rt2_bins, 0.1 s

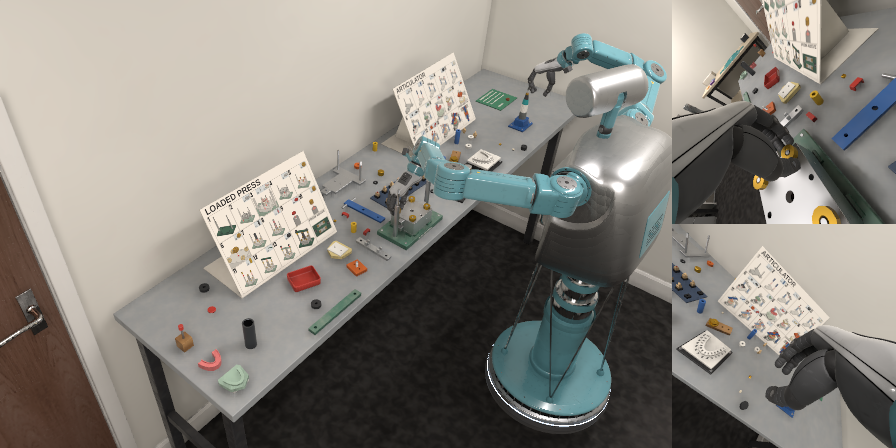R 432 -350 297, 0 0 -100, 100 0 0, 29, tips 15 25 124, 23 69 125, 7 69 125. L 554 322 88, 0 0 -100, -6 -100 0, 20, tips 15 -31 125, 23 -66 125, 6 -66 125. Base. Camera -367 1674 1388, 51 -57 -64, -75 -66 0

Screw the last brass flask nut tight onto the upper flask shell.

0 128 128 128 128 128 128 178 128 128 128 128 128 128 128 128 128 128 128 128 128 128 116 216 128 126 127 128 129 128 128 129 128 128 128 128
